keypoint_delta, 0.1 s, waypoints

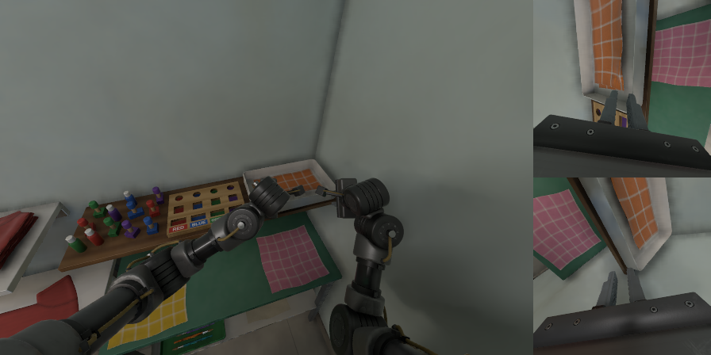R 229 503 463, -1 75 66, -1 -66 75, 18. L 6 503 461, 0 76 65, 1 65 -76, 18. Base. Head 0 41. Camera 1644, 0 66 75, 100 0 0

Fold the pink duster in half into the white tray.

R508515485495500500493500500 L509515485494503497490497503 B500500500 E501498
